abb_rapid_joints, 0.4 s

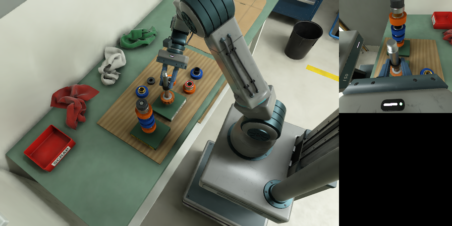R joints -2 31 -39 119 52 87 19, 423 -44 983, -5 77 -64, 100 7 0, 28. Torso joints 509. Base. Camera 142 404 1693, 26 -42 -87, -89 -44 -6
MoveAbsJ [-2.1,30.8,-39.1,118.7,52.1,87.2,18.9], vmax, fine, tool0;
g_MoveTo 28.2;
Set_torso [508.6];
Set_base [0.0,0.0,0.0];

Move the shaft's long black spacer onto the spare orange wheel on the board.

MoveAbsJ [-5.7,20.4,-42.6,114.2,47.2,94.3,30.6], vmax, fine, tool0;
g_MoveTo 0.0;
